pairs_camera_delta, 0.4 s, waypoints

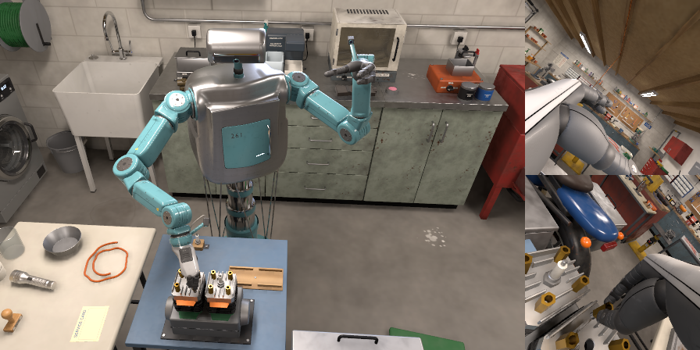R -209 331 1222, -1 79 62, 29 59 -75, 2, tips 15 35 124, 16 58 125, 6 45 63. L 221 -269 1085, -80 33 -50, -59 -27 76, 96, tips 15 12 123, 21 -106 124, 4 -106 125. Base. Camera 2015, 0 -78 -62

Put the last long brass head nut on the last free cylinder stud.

R: position x=+0 y=+8 z=+7 rotation rx=-0.1 ry=+0.0 rz=+0.0 grip=-1 thumb thumb_x=+2 thumb_y=+16 thumb_z=-5 index index_x=+3 index_y=-15 index_z=-6 middle middle_x=+0 middle_y=+0 middle_z=+0 | L: position x=+0 y=+0 z=+0 | base forward=+0 left=+0 turn_left=+0.0
